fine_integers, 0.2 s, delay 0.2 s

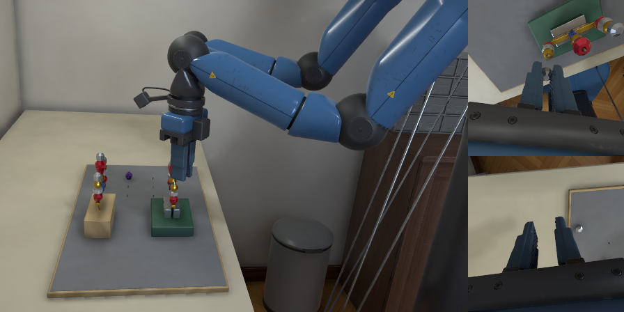R 564 -301 113, -1 0 -100, -28 96 0, 26. L 544 108 151, 0 0 -100, -42 -91 0, 14. Camera 474 943 514, -3 -93 -36, -100 0 9
56410,-30097,11267,4448,-31050,-43,2612,54357,10832,15127,30640,-6811,0,1376

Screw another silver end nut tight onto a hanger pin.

56445,-30114,11321,5012,-30954,-43,2612,54492,10701,15114,30641,-6815,11,32
